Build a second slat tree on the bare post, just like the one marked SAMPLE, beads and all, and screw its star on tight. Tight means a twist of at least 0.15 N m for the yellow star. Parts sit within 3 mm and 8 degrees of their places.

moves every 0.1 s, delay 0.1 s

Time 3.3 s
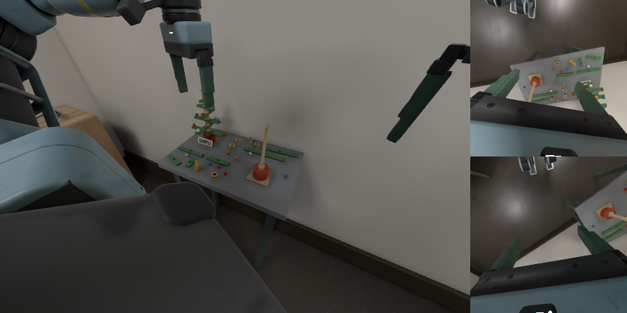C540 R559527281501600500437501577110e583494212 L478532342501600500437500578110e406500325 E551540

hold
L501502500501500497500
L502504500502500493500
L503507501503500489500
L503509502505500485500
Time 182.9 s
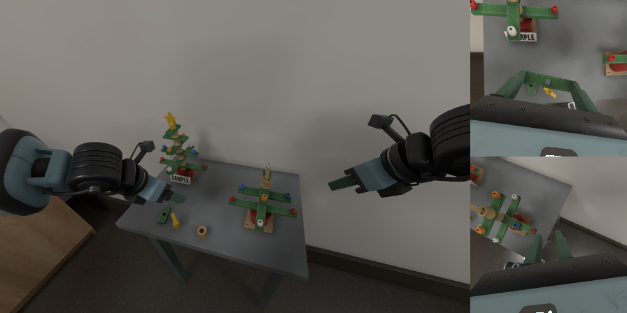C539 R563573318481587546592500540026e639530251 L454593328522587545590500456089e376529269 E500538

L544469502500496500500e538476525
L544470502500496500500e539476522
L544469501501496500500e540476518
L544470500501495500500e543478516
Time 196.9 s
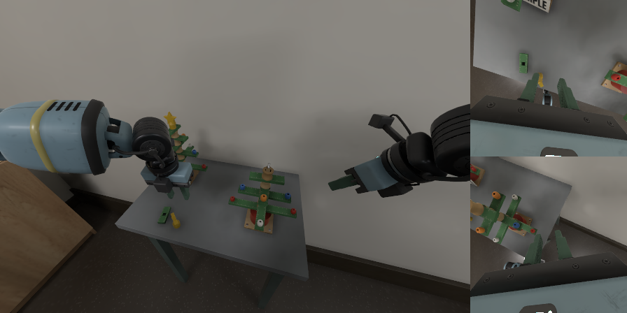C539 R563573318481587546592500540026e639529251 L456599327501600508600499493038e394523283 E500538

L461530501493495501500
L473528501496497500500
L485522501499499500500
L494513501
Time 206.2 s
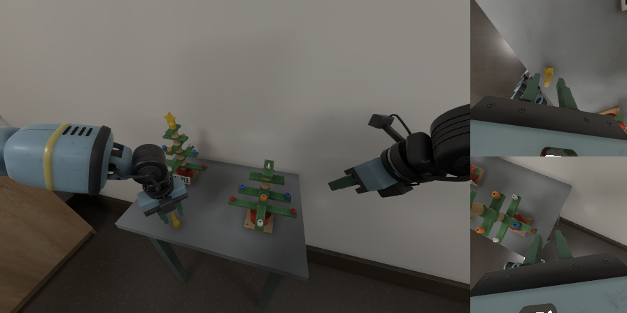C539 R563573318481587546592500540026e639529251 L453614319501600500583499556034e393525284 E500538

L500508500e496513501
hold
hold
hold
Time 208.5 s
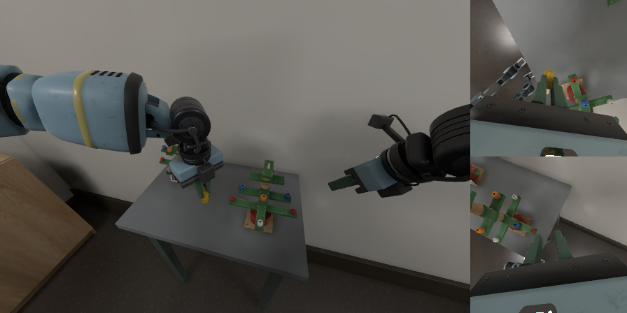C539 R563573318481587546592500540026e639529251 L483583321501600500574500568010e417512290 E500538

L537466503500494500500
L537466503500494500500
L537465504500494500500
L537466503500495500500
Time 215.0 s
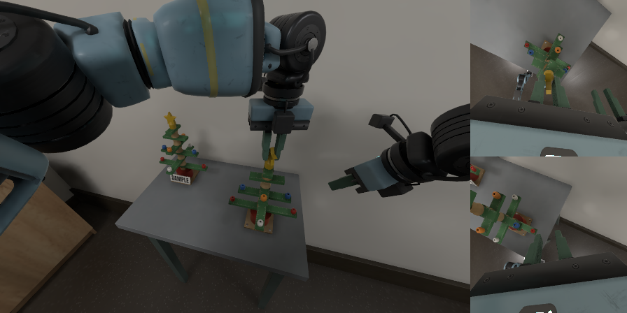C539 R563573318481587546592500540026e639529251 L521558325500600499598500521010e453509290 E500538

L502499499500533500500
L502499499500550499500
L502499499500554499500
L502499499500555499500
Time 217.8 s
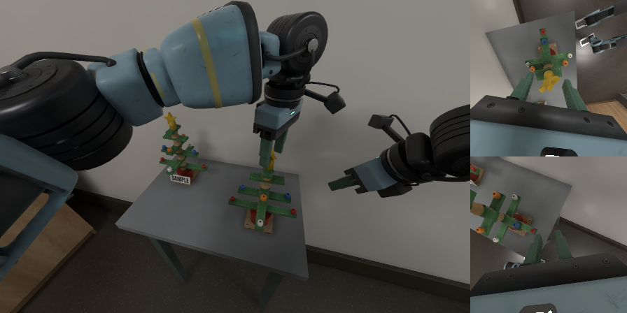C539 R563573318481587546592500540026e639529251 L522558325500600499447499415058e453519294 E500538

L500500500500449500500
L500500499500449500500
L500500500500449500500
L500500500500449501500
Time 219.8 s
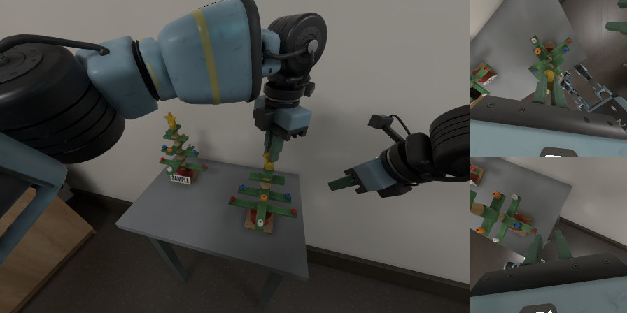C539 R563573318481587546592500540026e639529251 L521558325500600499526499404010e453517294 E500538

L502499500499553499500
L502499500499553499500
L502499500499552499500
L502499500499552499500
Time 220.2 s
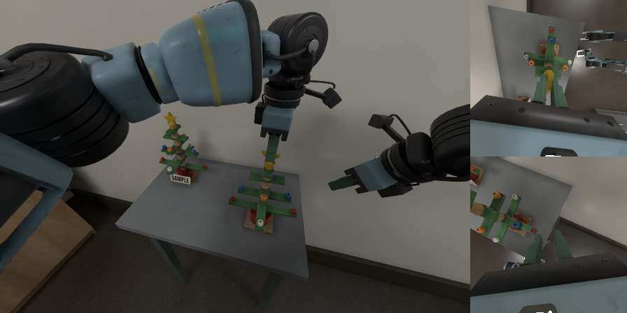C539 R563573318481587546592500540026e639529251 L521558325500600499459499409010e453518294 E500538

L502499500499553499500
L502499500499549499500
L502499500499530499500
L502499500499511500500
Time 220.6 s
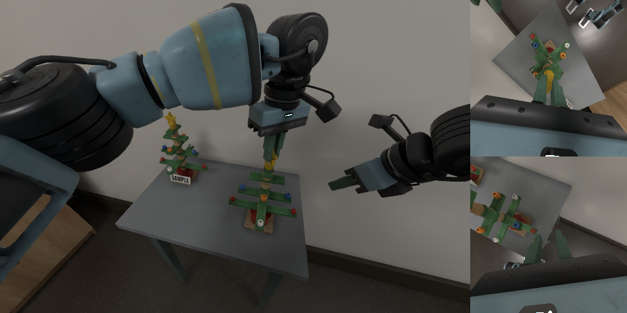C539 R563573318481587546592500540026e639529251 L521558325500600500407500462010e453521295 E500538

hold
hold
L502499500499501500540
L502499500499497500540
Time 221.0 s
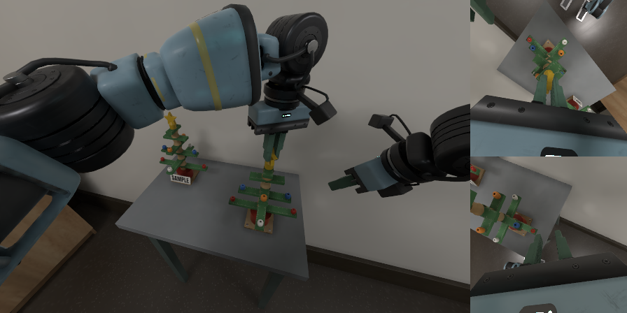C539 R563573318481587546592500540026e639529251 L521558325500600500404500471010e453521295 E500538

L501499500499479500540
L499500500500459500500
L499500500500451500500
L500500500500449500500
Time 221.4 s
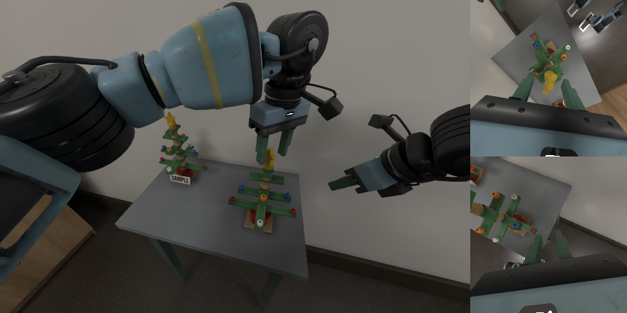C539 R563573318481587546592500540026e639529251 L521558325500600499419499442058e453520295 E500538

L500500500500449500500e500492498
L500500500500449500500
L500500500500449500500
L500500500500449500500
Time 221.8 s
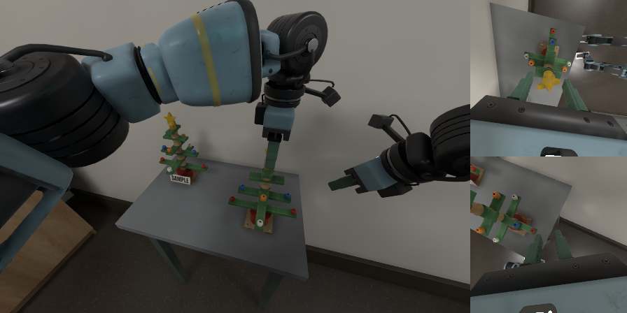C539 R563573318481587546592500540026e639529251 L522558325500600499483499401058e453518294 E500538

L500500501500449501500
L500500500500449500500
L500500500500449500500
L499500500500449501460e500490495
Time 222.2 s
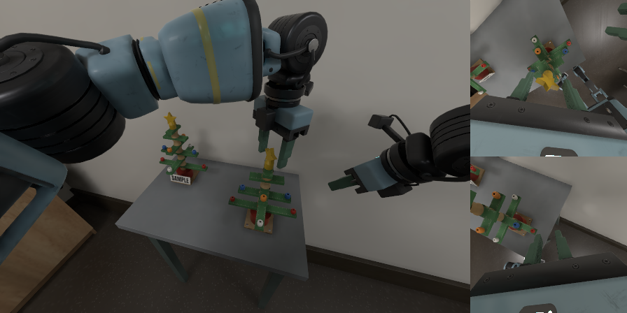C539 R563573318481587546592500540026e639529251 L522558325501600499558499418058e453516293 E500538

L500500500500449501460
L500499500500449500460
L500500500500449500460
L500500500500456500472
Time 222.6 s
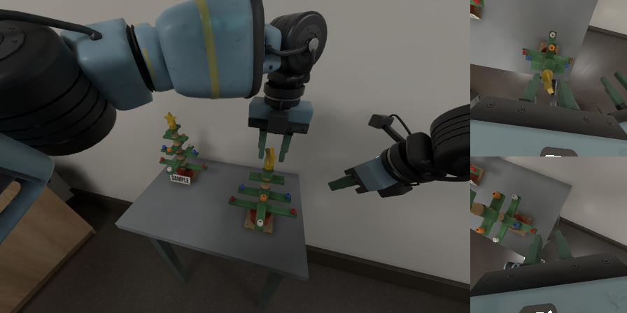C539 R563573318481587546592500540026e639529251 L522558325501600498599499483028e453512291 E500538

L501500499500493500500
L502500499500532500500
L502500499500549500500
L502500499500553499500
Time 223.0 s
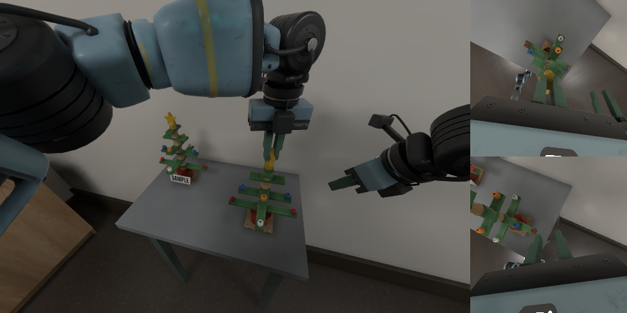C539 R563573318481587546592500540026e639529251 L521558325500600499599499488010e453512291 E500538

L502500499500553499500
L501500499500553499500
L501500499500553499500
L501500499500553499500e500504502
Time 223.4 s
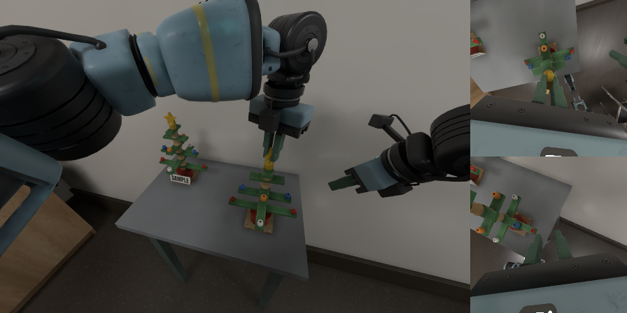C539 R563573318481587546592500540026e639529251 L521558325500600499568499427010e453515293 E500538

L501500499499552499500
L501500499499552499500
L501500500499552499500
L501499500499552499500
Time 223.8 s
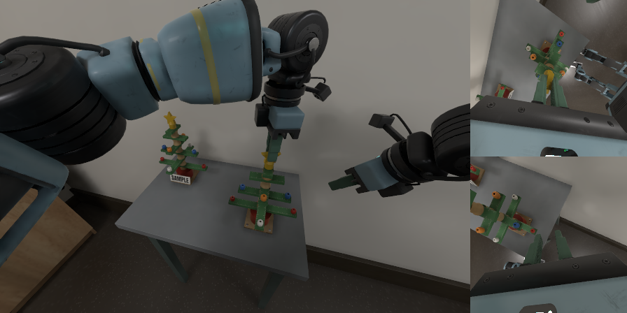C539 R563573318481587546592500540026e639529251 L521558325500600499495499400010e453517293 E500538

L501499500499551499500
L501499500499551499500
L501499500499552499500
L502499500499548499500
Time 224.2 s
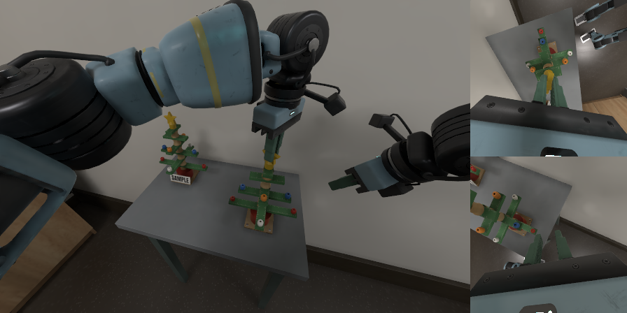C539 R563573318481587546592500540026e639529251 L521558325500600500426500433010e453520294 E500538

L502499500499529500500
L502499500499510500500
hold
hold
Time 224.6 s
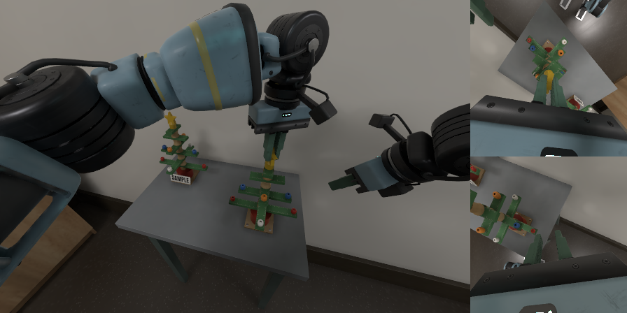C539 R563573318481587546592500540026e639529251 L521558324500600500404500473010e453521295 E500538

L502499501499499500540
L502499500499496500540
L501500500499478500540
L499500500500458500527
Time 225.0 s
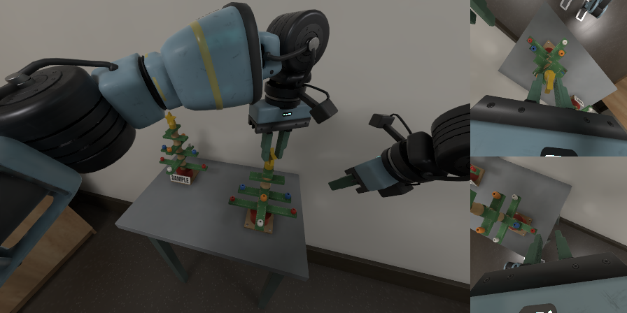C539 R563573318481587546592500540026e639529251 L522558324500600499404500471031e453521295 E500538

L499500501500450500500e500492498
L500500500500449500500
L500500500500449500500
L500500500500449500500
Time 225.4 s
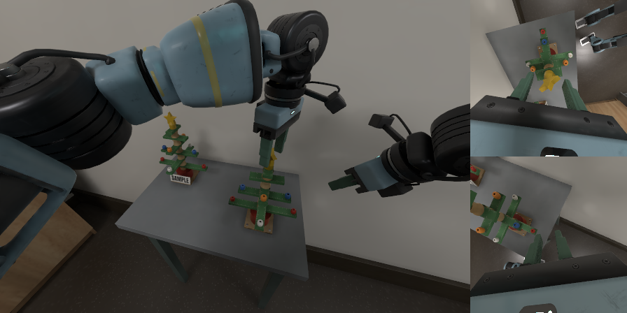C539 R563573318481587546592500540026e639529251 L522558325500600499446499416058e453519294 E500538

L499500500500449500500
L500500500500449500500
L500500500500449501500
L500500500500449501500
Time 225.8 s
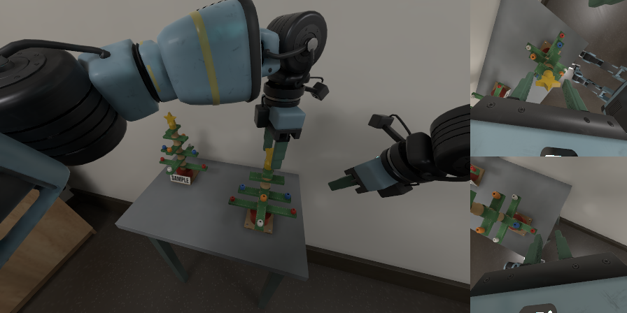C539 R563573318481587546592500540026e639529251 L522558325500600499521499402058e453517293 E500538

L500500500500449500500e499490496
L500500500500449500460
L500500500500449500460
L500500500500449500460
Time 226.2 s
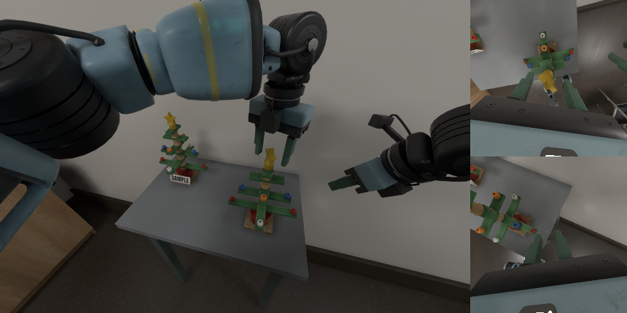C539 R563573318481587546592500540026e639529251 L522558325501600498584499446052e453513292 E500538

L500500500500449501462
L500500500500457501500
L502500499500493500500
L502500499500531500500
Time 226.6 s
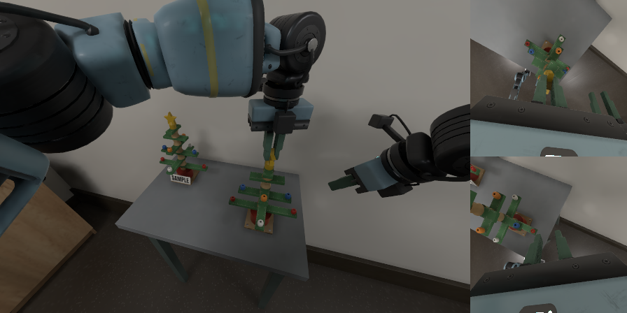C539 R563573318481587546592500540026e639529251 L521558325501600498599500516010e453511291 E500538

L502500499500549499500
L502500499500552499500
L502500499500552499500
L501499499500553499500
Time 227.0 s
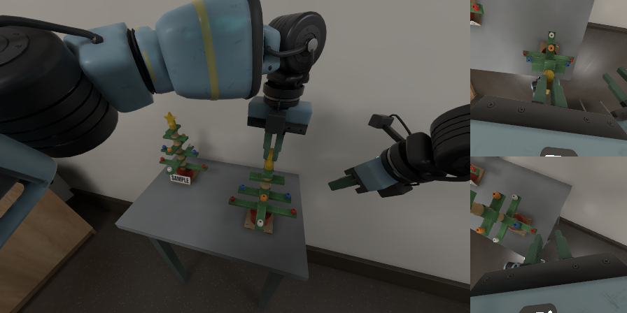C539 R563573318481587546592500540026e639529251 L521558325500600499591499458010e453513292 E500538

L501499499500553499500
L501499499499552499500
L501499499499551499500
L501499499499551499500e500503501
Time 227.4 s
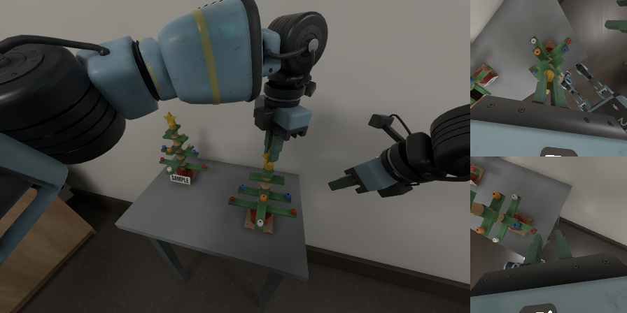C539 R563573318481587546592500540026e639529251 L521558325500600499534499406010e453517293 E500538

L501499499499551499500
L501499500499551499500
L501499500499551499500
L501499500499551499500
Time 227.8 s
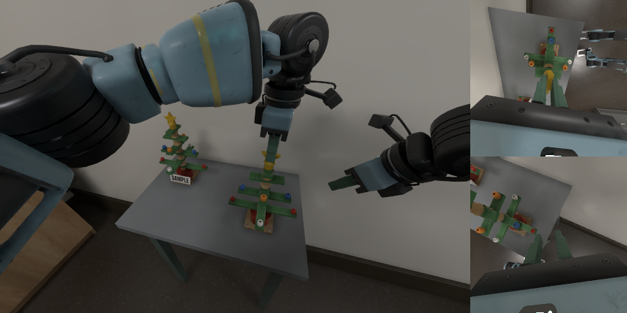C539 R563573318481587546592500540026e639529251 L521558325499600499457499410010e453519294 E500538

L501499500499551499500
L501499500499547499500
L502499501499529499500
L502499501499510500500
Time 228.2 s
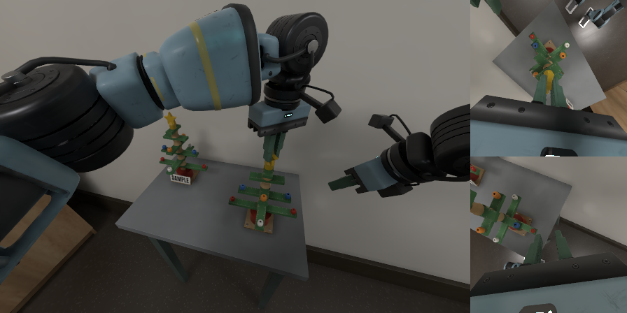C539 R563573318481587546592500540026e639529251 L521558325500600500407500464010e453521295 E500538

hold
L502499501499500500500
hold
L502499501499499500540
L502499501499499500540
L502499501499496500540
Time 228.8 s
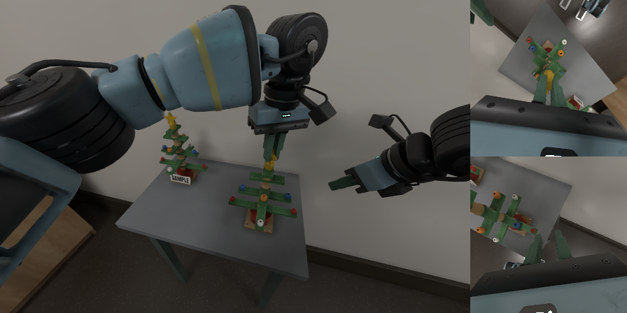C539 R563573318481587546592500540026e639529251 L521558325500600500404500472010e453521295 E500538

L502499501499478500540
L502499501499458500540
L500500500500449500533
L499500499500448500500
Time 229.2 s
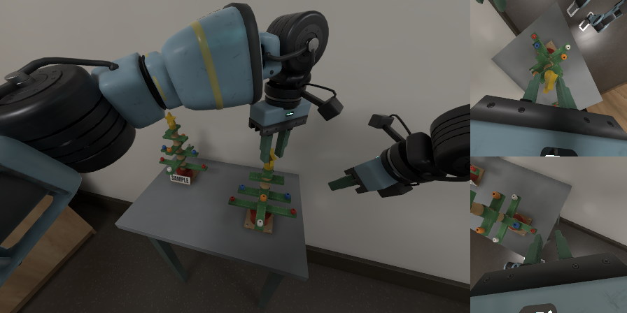C539 R563573318481587546592500540026e639529251 L522558325500600499424499435047e453520294 E500538

L499500500500449500500e498491497
L500500501500449500500
L500500500500449500500
L500501499500449501500
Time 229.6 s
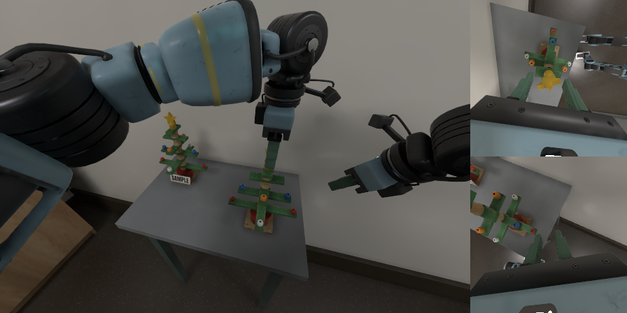C539 R563573318481587546592500540026e639529251 L522558325500600499483499401058e453518294 E500538

L499500500500449501500
L500499500500449500500
L500500500500449500500
L500500500500450500460
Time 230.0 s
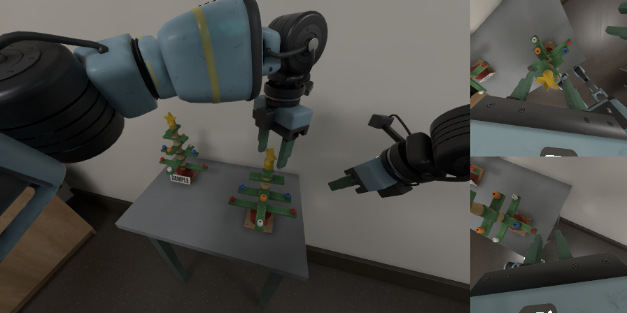C539 R563573318481587546592500540026e639529251 L522558325500600498565499424058e453515293 E500538

L500500501500450500460
L500500500500449500460
L500500500500449501466e501489494
L501500499500456501500
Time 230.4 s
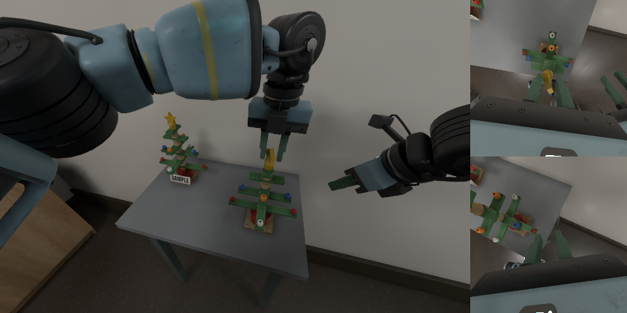C539 R563573318481587546592500540026e639529251 L521558325501600499598499483020e453513292 E500538

L501500499500492500500
L502500499500531500500
L502500499500549500500
L502499499500552499500
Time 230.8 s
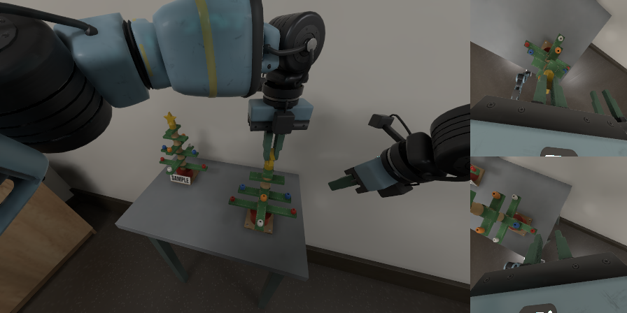C539 R563573318481587546592500540026e639529251 L521558325500600498599500487010e453512291 E500538

L502499499500552499500
L502499499500553499500
L502499499500553499500
L501499499500552499500
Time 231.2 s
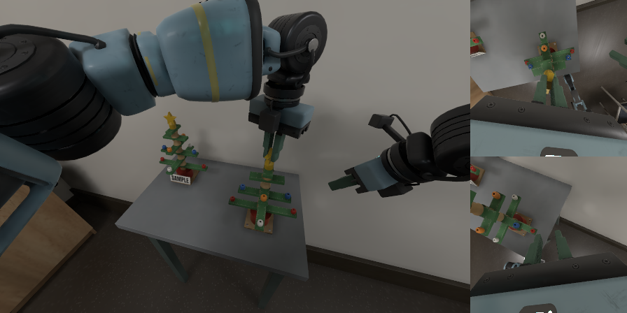C539 R563573318481587546592500540026e639529251 L521558325500600499561499421010e453516293 E500538

L501499499499552499500
L501499499499552499500
L501499500499552499500
L501499500499552499500
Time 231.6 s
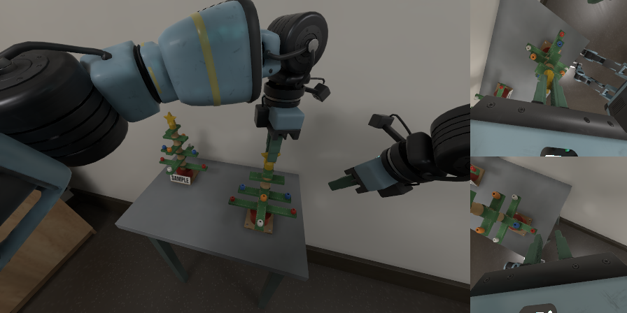C539 R563573318481587546592500540026e639529251 L521558325499600499497499400010e453518294 E500538

L501499500499551499500
L502499500499551499500
L502499500499551499500e502502501
L502499500499548499500
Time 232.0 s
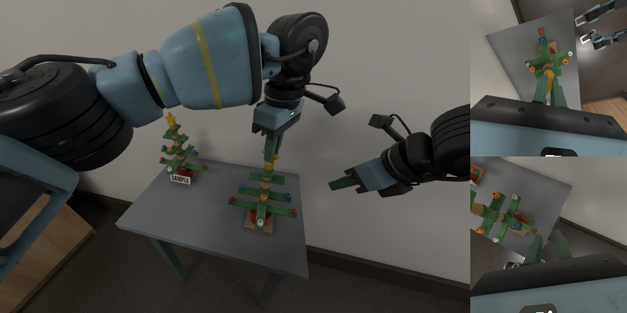C539 R563573318481587546592500540026e639529251 L521558325499600500428499431010e453521295 E500538

L502499500499530499500
L502499500499511500500
L502499500499503500500
hold
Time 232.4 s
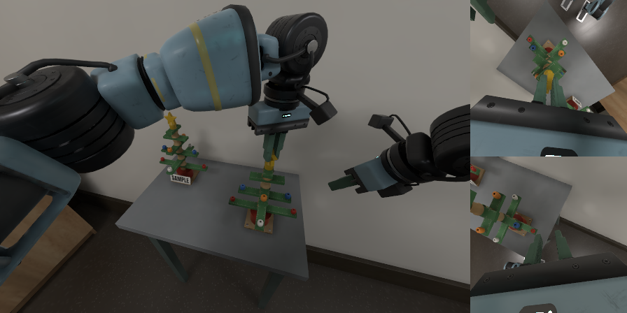C539 R563573318481587546592500540026e639529251 L521558325500600500405500470010e453521295 E500538

L502499500499504500504
L502499500499518500500
L502499500499533499500
L502499500499541499500
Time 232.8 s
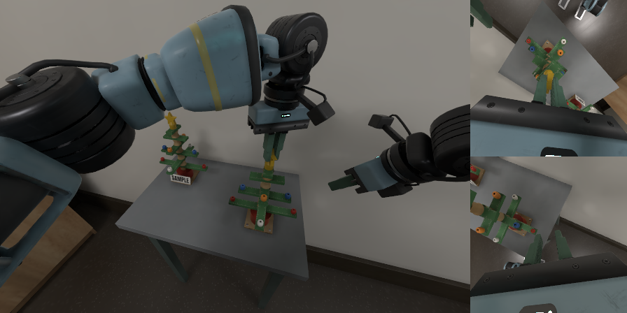C539 R563573318481587546592500540026e639529251 L521558325500600499402500481010e453522295 E500538

L502499500500540500500
L502499500500525500500
L502499500500510500504
hold
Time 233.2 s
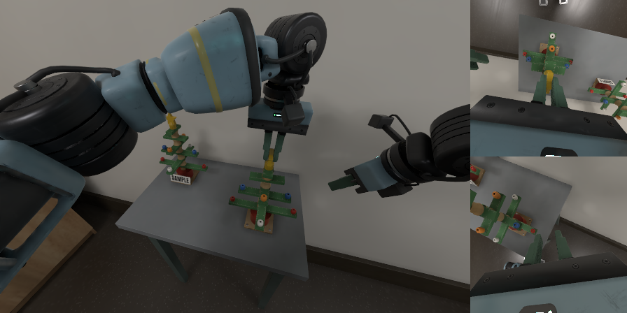C539 R563573318481587546592500540026e639529251 L521558325500600499405500530010e453523296 E500538

hold
hold
hold
L503499501500502500530
hold
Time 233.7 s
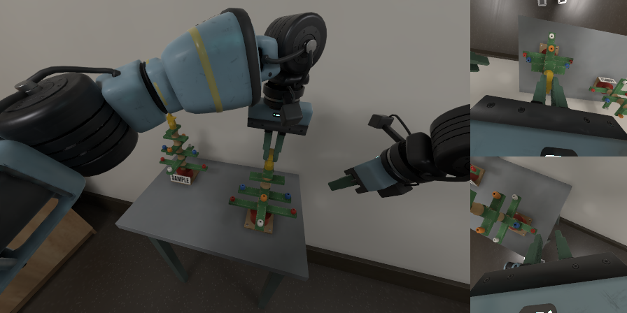C539 R563573318481587546592500540026e639529251 L521558325500600499405500531011e453523296 E500538

L500500500
hold
hold
hold
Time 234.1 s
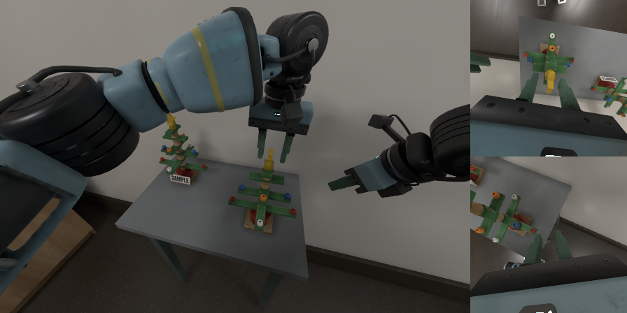C539 R563573318481587546592500540026e639529251 L522558325500600499405500532041e454523295 E500538

hold
L498488499e498488496
L494477497500500500505e495478493
L485475491e484477494
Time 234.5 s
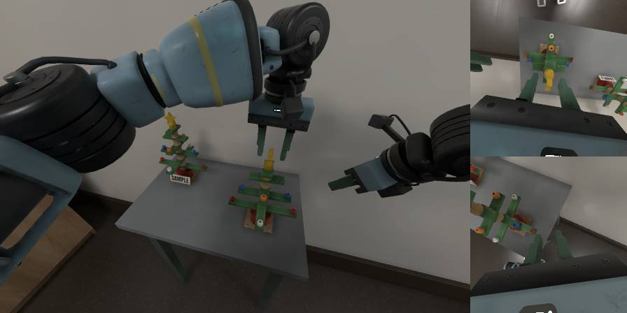C539 R563573318481587546592500540026e639529251 L521554324500600499405500532041e453521295 E500538

L476479485500501500508e472478495
L466484479e459482496
L460489474500500500507
L457492473
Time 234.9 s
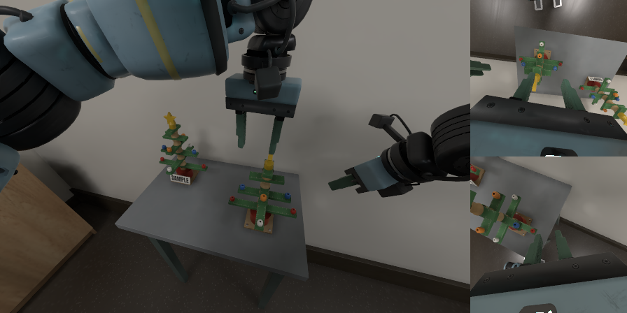C539 R563573318480587546592500540026e639529251 L509546317500600500406500533059e441511292 E500538

L456493473
L457493473
L459493474e459498489
L467495479e467498489
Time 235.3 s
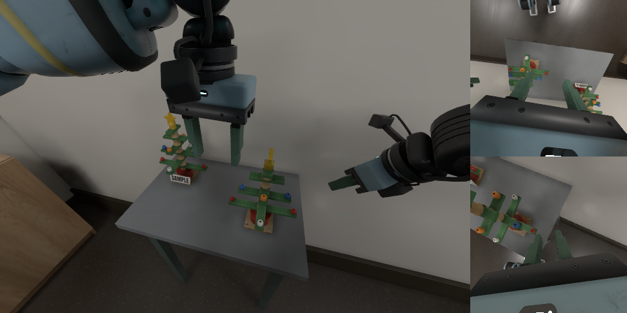C539 R563573318480587546592500540026e639529251 L490543305500600500406500533060e420510290 E500538

L477497486e478499492
L489498493
hold
hold
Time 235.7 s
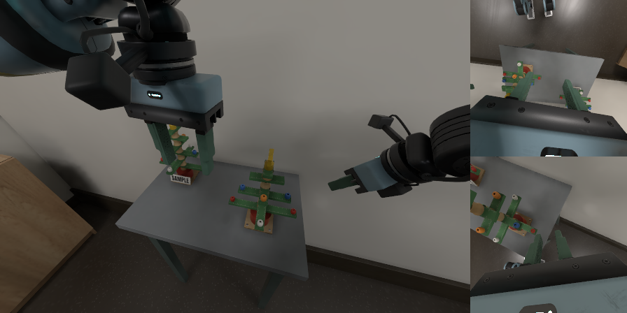C539 R563573318481587546592500540026e639529251 L482542299500600500406500533060e410510286 E500538

hold
hold
hold
hold
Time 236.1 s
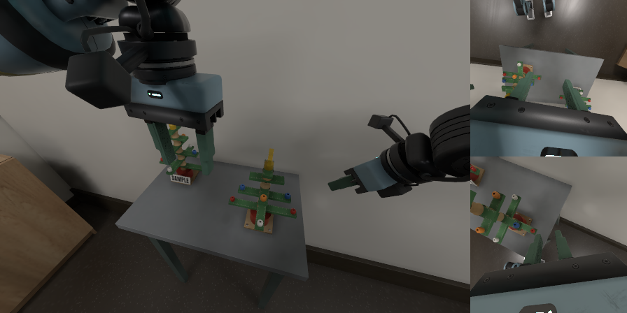C539 R563573318481587546592500540026e639529251 L482542299500600500406500533060e410510286 E500538

hold
hold
hold
hold
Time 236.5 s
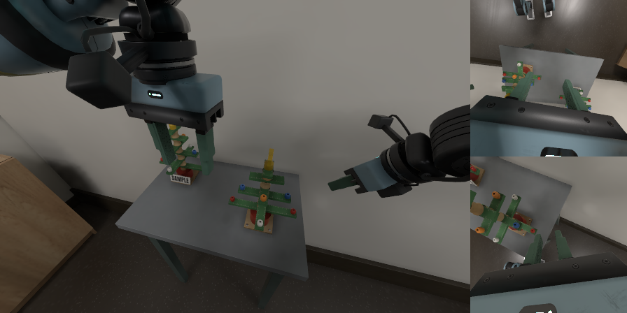C539 R563573318481587546592500540026e639529251 L482542299500600500406500533060e410510286 E500538

done
